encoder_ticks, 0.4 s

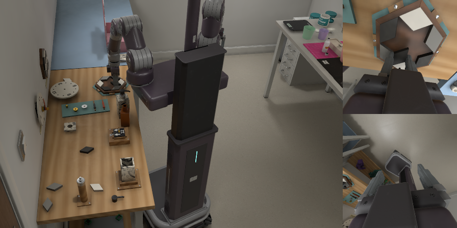R joints 44 11 12 136 0 22 -1, 246 -366 276, 0 0 -100, -68 -73 0, 94. L joints -5 47 57 46 0 30 77, 486 149 42, 0 0 -100, 95 -31 0, 35. Torso joints 825. Base. Camera -1233 800 1336, 65 -40 -64, -49 -87 5
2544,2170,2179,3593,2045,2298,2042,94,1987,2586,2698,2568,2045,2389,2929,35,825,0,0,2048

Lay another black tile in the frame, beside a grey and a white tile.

2544,2171,2178,3594,2045,2297,2042,94,1984,2581,2714,2562,2051,2379,2927,50,825,0,0,2048
